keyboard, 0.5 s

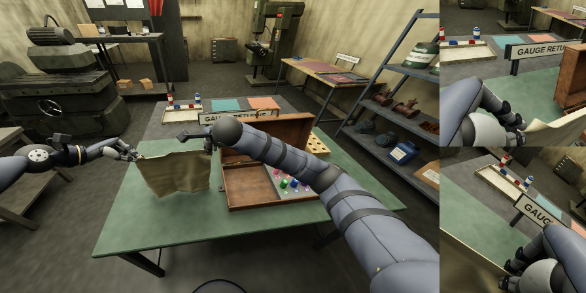R -44 380 402, -12 98 12, -22 -15 96, 0, tips 17 38 126, 22 50 126, 4 51 126, -13 47 122, -27 49 110. L -306 384 367, 71 70 6, -1 10 -100, 0, tips 15 -37 126, 24 -50 125, 7 -51 125, -10 -43 56, -22 -42 51. Base. Head 0 42. Camera 681, 0 67 74, 100 0 0

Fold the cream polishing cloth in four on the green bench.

R> d8 f50 s58 k3 l1 L> d8 f50 s58 k4
